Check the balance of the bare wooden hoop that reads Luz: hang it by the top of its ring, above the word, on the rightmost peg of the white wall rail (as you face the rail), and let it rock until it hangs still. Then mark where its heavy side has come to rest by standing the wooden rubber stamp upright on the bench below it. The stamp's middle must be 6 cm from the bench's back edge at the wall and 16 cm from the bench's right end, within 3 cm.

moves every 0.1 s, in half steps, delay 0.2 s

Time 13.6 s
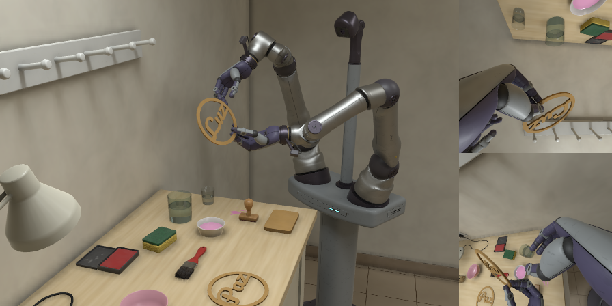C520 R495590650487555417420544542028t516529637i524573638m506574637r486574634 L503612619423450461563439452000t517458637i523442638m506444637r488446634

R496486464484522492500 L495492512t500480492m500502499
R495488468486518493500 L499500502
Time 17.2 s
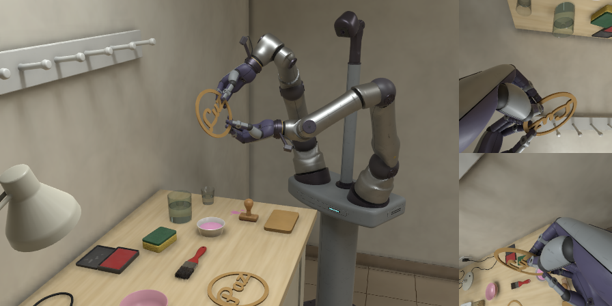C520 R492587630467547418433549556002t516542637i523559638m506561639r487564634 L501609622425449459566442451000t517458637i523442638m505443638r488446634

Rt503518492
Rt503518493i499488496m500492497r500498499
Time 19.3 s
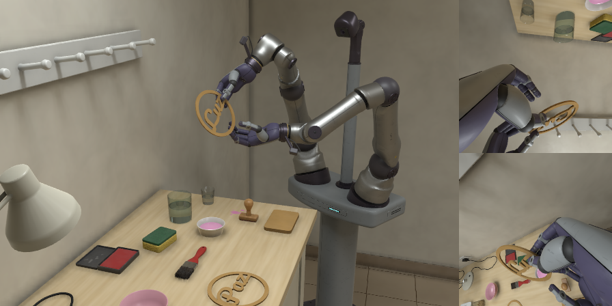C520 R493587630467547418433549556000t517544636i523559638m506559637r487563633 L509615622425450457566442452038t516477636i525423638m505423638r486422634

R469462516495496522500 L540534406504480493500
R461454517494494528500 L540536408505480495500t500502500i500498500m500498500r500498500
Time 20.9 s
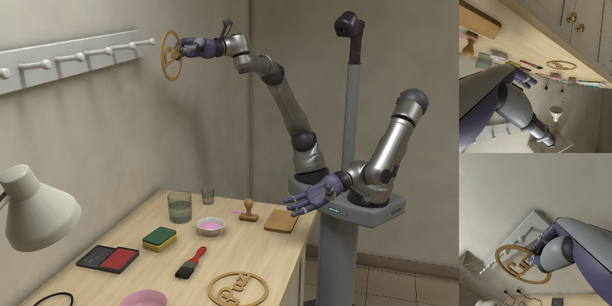C520 R458550646463507408407495537000t517546636i523560638m505559638r487562633 L561648554455468417574435485106t517513636i528385637m505384638r482384634

Rt502511496m500497498 L526512479
R500502500500502500500i499490496
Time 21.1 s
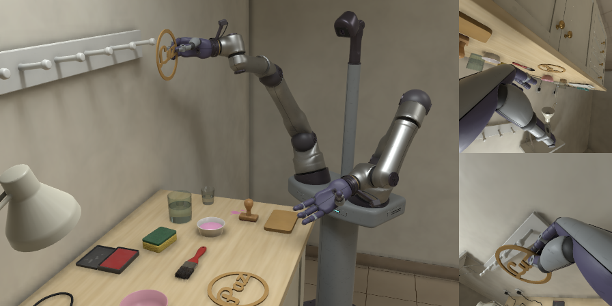C520 R455549647463506407407495537000t517545637i523559638m505559638r487562633 L567650549459469414574434488106t517513636i528385637m505384638r482384634

hold
R500500500
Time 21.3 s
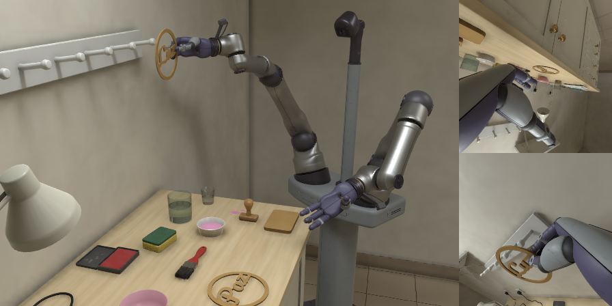C520 R455549647463506407407495537000t517545637i523559638m506559637r487562633 L569651548460470413574434489106t517513636i528385637m506384638r482384634

R497498503
R485500506500504498500
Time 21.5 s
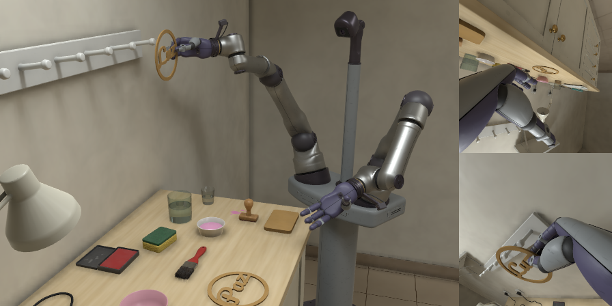C520 R455549647462506408407495537000t517545637i523559638m505559637r487562633 L569651548460470413574434489106t517513636i528385637m506384638r482384634

R471502509498506499500
R460504512498506499500
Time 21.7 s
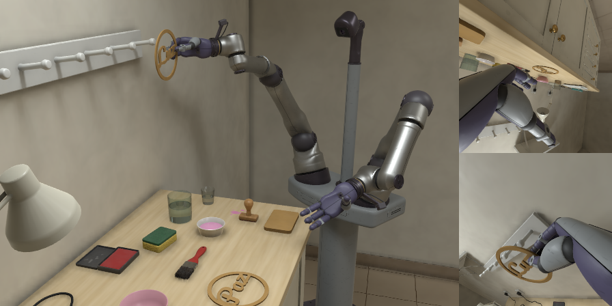C520 R455549647462506408408495538000t517545637i523559638m505559637r487562633 L569651548461470413574434489106t517513636i528385637m506384638r482384634

R453502517
R456504514500502500500
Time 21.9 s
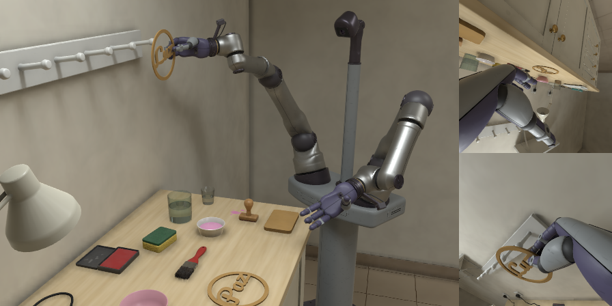C520 R450550649459506409409496541000t517545637i523559638m505559637r487562633 L569651548461470413574434489106t517513636i528385637m505384638r482384634

R459506518
R472512519
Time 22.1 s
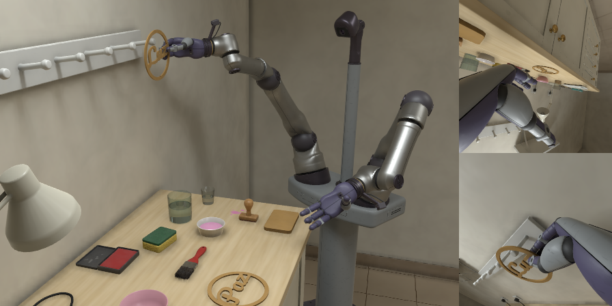C520 R446550650459506409409496541000t517545637i523559638m505559637r487562633 L569651548461470413574434489106t517513636i528385637m506384638r482384634

R485514522
R490514521
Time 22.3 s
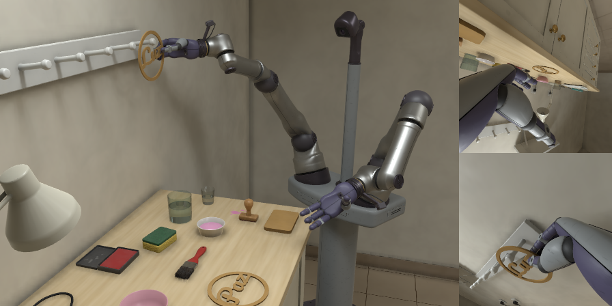C520 R442551652459506409409496541000t517545637i523559638m505559637r487562633 L569651548461470413574434489106t517513636i528385637m506384638r482384634

R493512516
hold
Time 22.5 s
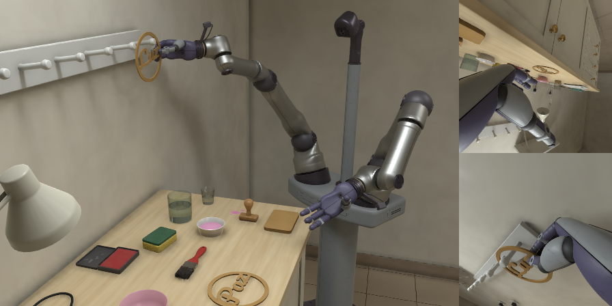C520 R441553654458506409409496541000t517545637i523559638m506559637r487562633 L569651548460470413574434489106t517513636i528385637m506384638r482384634

hold
hold
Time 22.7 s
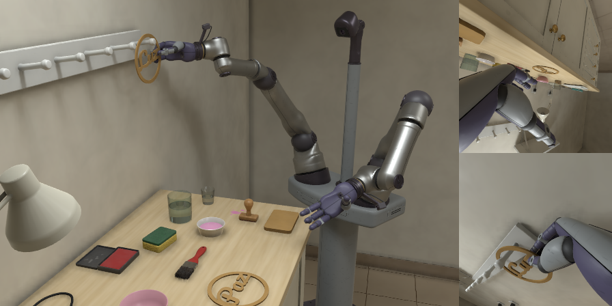C520 R440554656458506409409496541000t517545637i523559638m506559637r487562633 L569651548460470413574434489106t517513636i528385637m506384638r482384634

hold
Rt501506498i500495498m500499500
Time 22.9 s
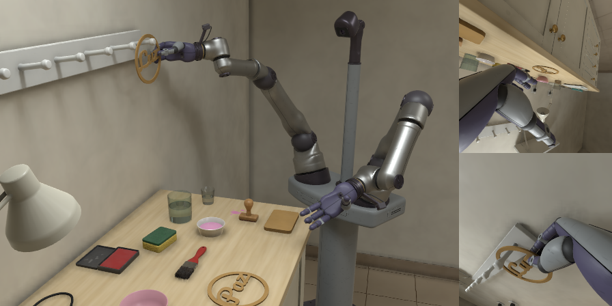C520 R440554656458506409409496541000t517545637i523559638m505559637r487562633 L569651548461470413574434489106t517513636i528385637m505384638r482384634

Rt500499500i500499500m500501500
Ri500501500r500501500
Rt500499500i500502500m500502500r500502500
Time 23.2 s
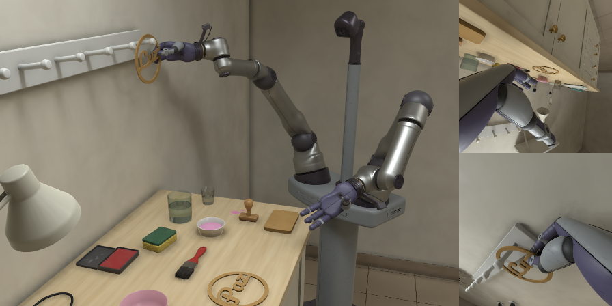C520 R440554656458506409409496541000t516544637i523560638m505560638r487562633 L569651548461470413574434489106t517513636i528385637m506384638r482384634

Rt500498500i500502500m500502500r500503500
Rt500497500i500503500m500503500r500504500
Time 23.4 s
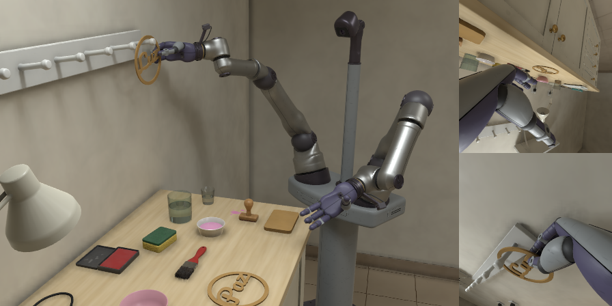C520 R440554656458506409409496541001t516543637i523560639m505561637r487562633 L569651548461470413574434489106t517513636i528385637m505384638r482384634

Rt500493500i501506500m500506500r499507500
Rr500505501
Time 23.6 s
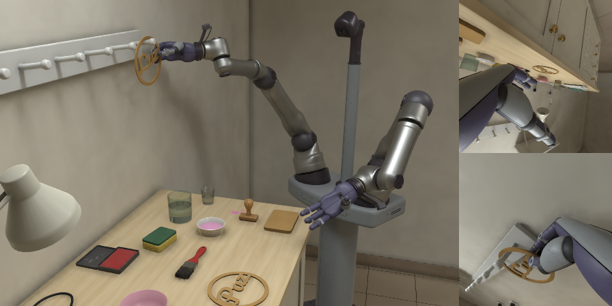C520 R440554656458506409409496541005t516541637i523562638m506562637r487565633 L569651548461470413574434489106t517513636i528385637m506384638r482384634

Rr500502501
Rr500499501
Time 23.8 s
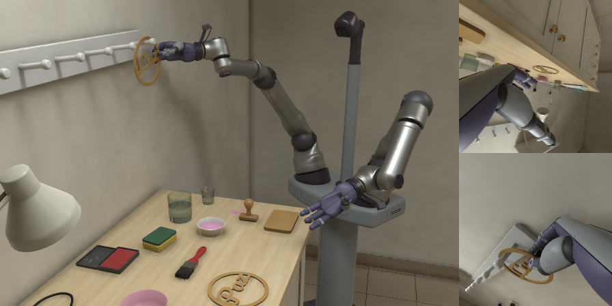C520 R440554656458506409409496541011t516538637i524565638m506565637r487568633 L569651548461470413574434489106t517513636i528385637m505384638r482384634

hold
hold
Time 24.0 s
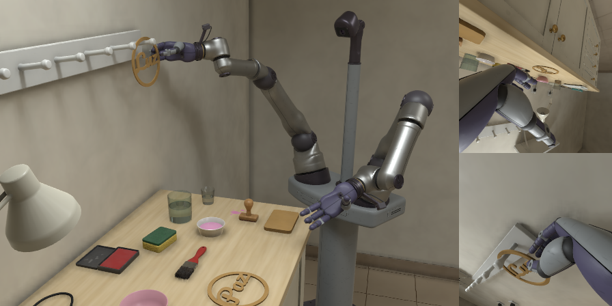C520 R440554656458506409409496541015t516536637i524567638m505567638r487569634 L569651548461470413574434489106t517513636i528385637m505384638r482384634

R505500511502500500500t500495500i500505499m500505500r500505500
R514498532506500499500t500490500i501510499m500510500r499509500
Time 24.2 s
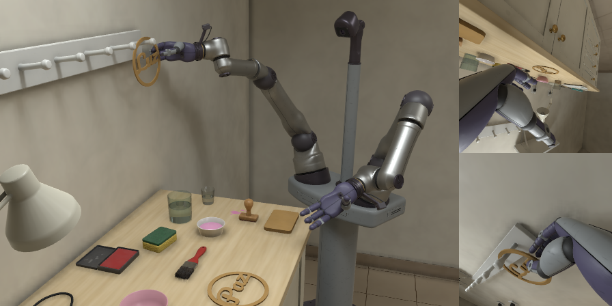C520 R440554656458506409409496541015t516536637i524568638m505567638r487569634 L569651548461470413574434489106t517513636i528385637m505384638r482384634

R532504542513500495500i501509500r499509500
R556518536523500493500
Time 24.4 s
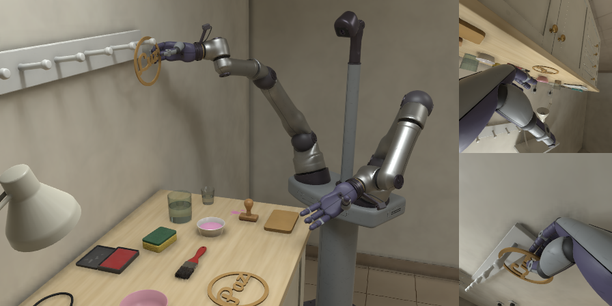C520 R441554658458507409409496541020t516533637i524570638m505570638r486571634 L569651548460470413574434489106t517513636i528385637m506384638r482384634

R573534514529500491500
R579550488531498491500
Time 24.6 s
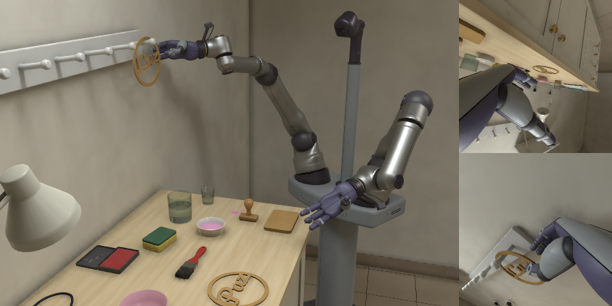C520 R447556663459516410409495541034t516526637i525577638m506577638r486578634 L569651548460470413574434489106t517513636i528385637m506384638r482384634

R574558464534494494500
R558560451533490502500
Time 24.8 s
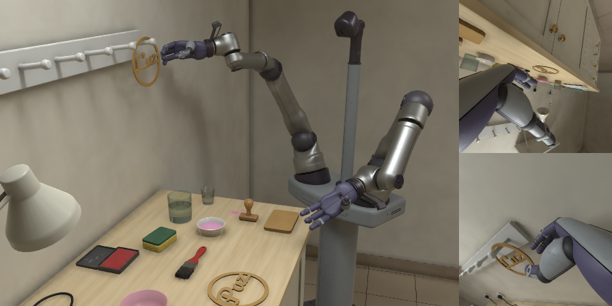C520 R453559663459524412409494541035t516526637i525577638m505577638r486578634 L569651548460470413574434489106t517513636i528385637m506384638r482384634

R542558443531486511500t500495500i500505500m500505500r500505500
R535556440530482514500t500491500i501508500m500508500r499508500
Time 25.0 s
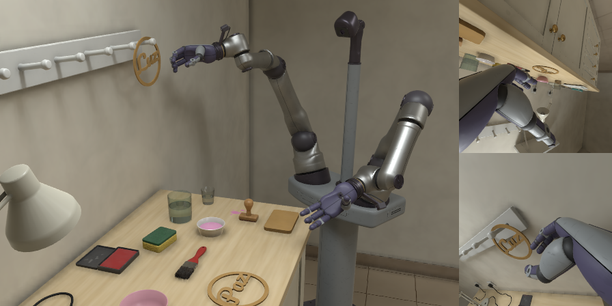C520 R461566659462535415408491537035t516526637i525577638m506577638r486578634 L569651548461470413574434489106t517513636i528385637m506384638r482384634

R531554439528480514500
R531556441528480516500m500504500
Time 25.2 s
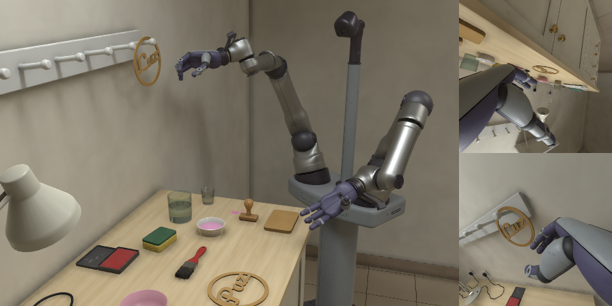C520 R466575651466546418406480528043t516522637i525581638m505582638r485582634 L569651548461470413574434489106t517513636i528385637m505384638r482384634

R536560442528480516500
R538558450526478514500
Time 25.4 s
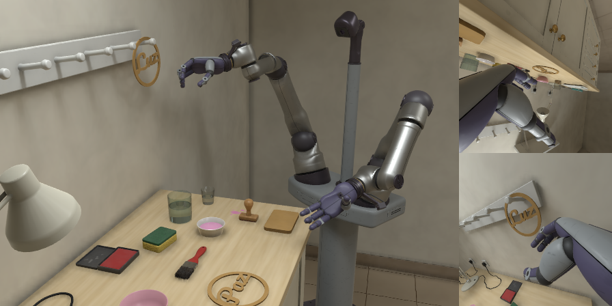C520 R469579646468551420406474521050t516518637i526585638m505585638r485586634 L569651548461470413574434489106t517513636i528385637m505384638r482384634

R540564450526478514500
R540562454526478512500
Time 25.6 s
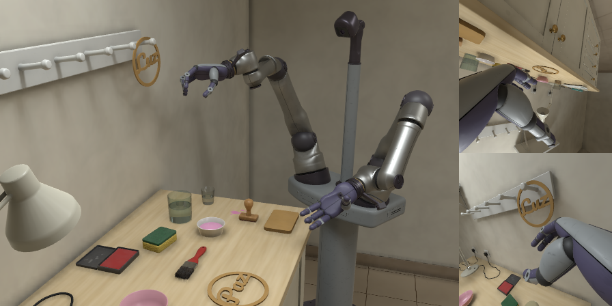C520 R473586640471557424406467511052t516517637i526585638m506585638r485586634 L569651548461470413574434489106t517513636i528385637m505384638r482384634

R542564453526478514500
R543566455526478514500
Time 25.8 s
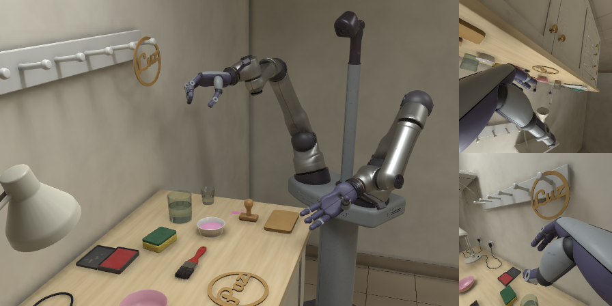C520 R477593634474563427408461500052t516517637i526585638m505585638r485586634 L569651548461470413574434489106t517513636i528385637m505384638r482384634

R544566459526476512500
R547568464526476512500
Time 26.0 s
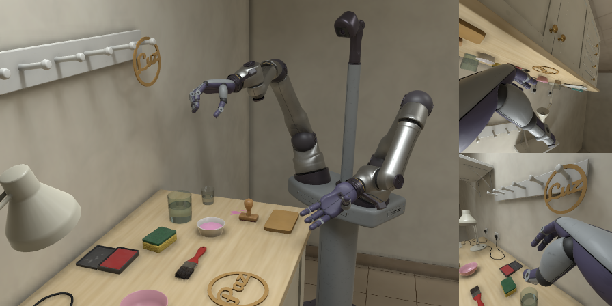C520 R482601629476569432411457488052t516517637i526585638m505585638r485586634 L569651548461470413574434489106t517513636i528385637m506384638r482384634

R548570468524476513500
R550570470524476515500
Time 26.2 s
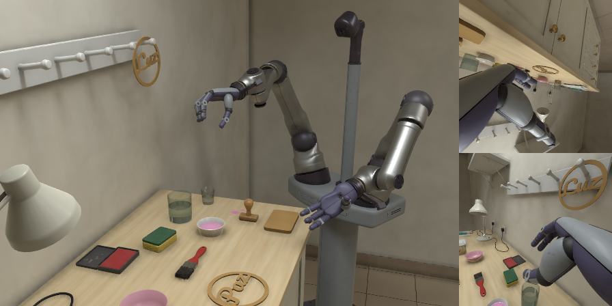C520 R487608625478575437414454475052t516517637i526585638m506585638r485586634 L569651548461470413574434489106t517513636i528385637m506384638r482384634

R549570472524476513500
R551570474526474512500
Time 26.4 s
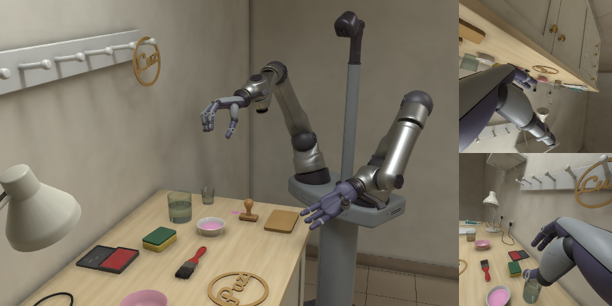C520 R493616622479579442420453464052t516517637i526585638m505585638r485586634 L569651548461470413574434489106t517513636i528385637m506384638r482384634

R551572480523474511500
R554572485523474511500
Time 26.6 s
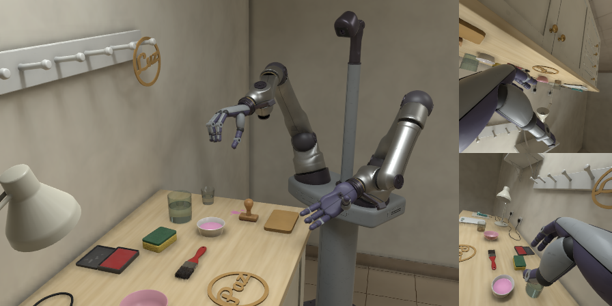C520 R498624619480583448426453452052t516517637i526585638m505585638r485586634 L569651548461470413574434489106t517513636i528385637m505384638r482384634

R553572490523472511500
R553570488521474511500
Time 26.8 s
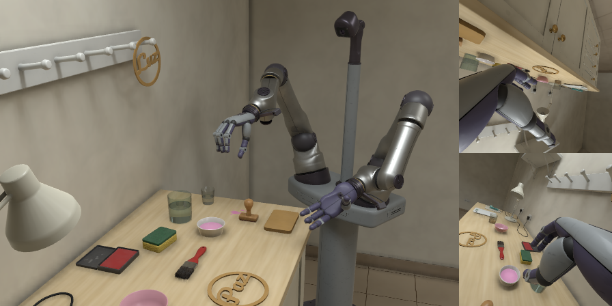C520 R504632617481587454434454441052t516517637i526585638m505585638r485586634 L569651548461470413574434489106t517513636i528385637m506384638r482384634

R547572491519476510500
R539568493516480507500
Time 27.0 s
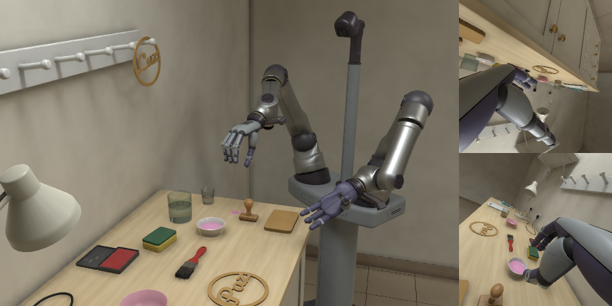C520 R510640616482590460442457430052t516517637i526585638m505585638r485586634 L569651548461470413574434489106t517513636i528385637m505384638r482384634

R524562496511488504500
R514552497505494503500
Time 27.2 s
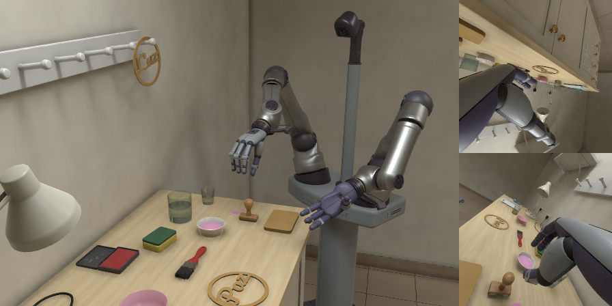C520 R515648615482592465450460423052t516517637i526585638m505585638r485586634 L569651548461470413574434489106t517513636i528385637m505384638r482384634

R504536499
R500518500
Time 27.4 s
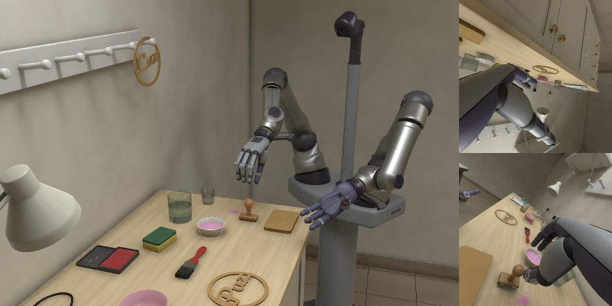C520 R517656614481593467454462420052t516517637i526585638m505585638r485586634 L569651548461470413574434489106t517513636i528385637m506384638r482384634

hold
hold
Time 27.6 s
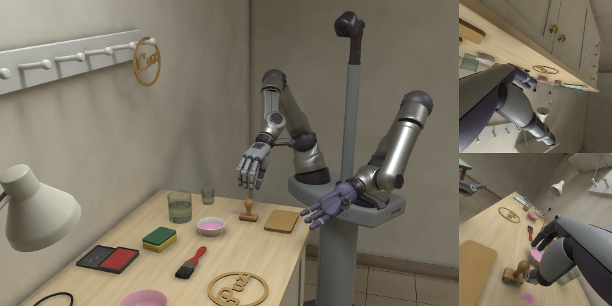C520 R518658614481593467454462420052t516517637i526585638m506585638r485586634 L569651548461470413574434489106t517513636i528385637m506384638r482384634

hold
R493514497t501503500i500498500r500498500
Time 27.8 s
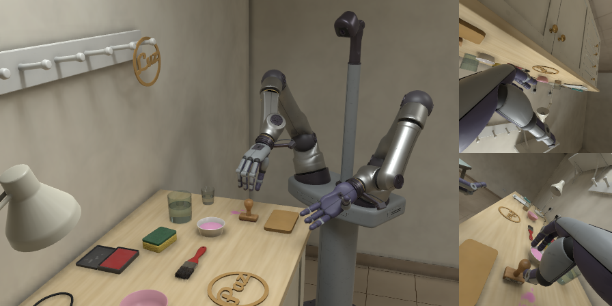C520 R517658614481593467454462420052t516517637i526585638m505585638r485586634 L569651548461470413574434489106t517513636i528385637m505384638r482384634

R486528493t501508500i500496500m500498500
R485538489t501503500i500499500m500499500
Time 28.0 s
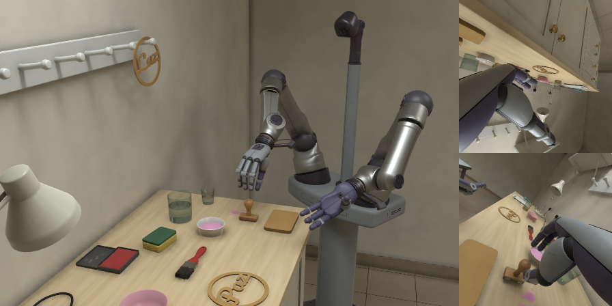C520 R517659614481593467454462420051t516517637i526585638m505585638r485586634 L569651548461470413574434489106t517513636i528385637m506384638r482384634

R489538488t500499500m500499500
R489536490i500501500
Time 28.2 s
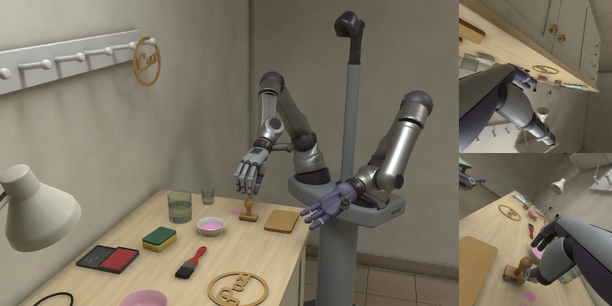C520 R515663613481593467454462420045t517522637i525583638m505584638r485585634 L569651548461470413574434489106t517513636i528385637m505384638r482384634

R494530491t500502500i500496500m500498500r500497500
R494526491t500502500i500498500m500499500r500496500
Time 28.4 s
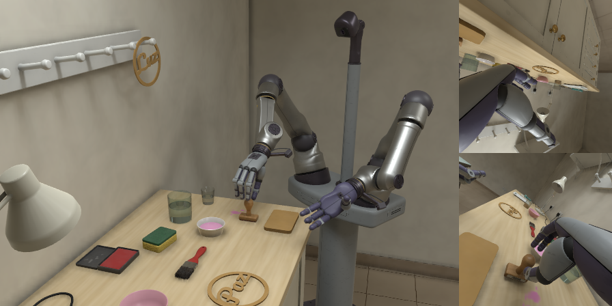C520 R514668612481593467454462420048t517520637i525584638m505584638r485584634 L569651548461470413574434489106t517513636i528385637m505384638r482384634

R496518493t500506499i500496499m500499499
R499510496t500502500i500498500m500497500
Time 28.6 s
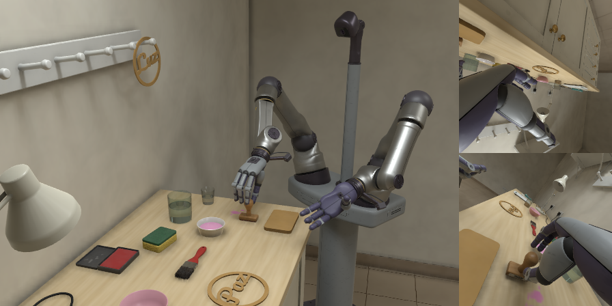C520 R514670611481593467454462420044t517521637i525581638m506583638r485582634 L569651548461470413574434489106t517513636i528385637m505384638r482384634

Rt500503500i500496500m500499500
R500500500t500499501i500500501
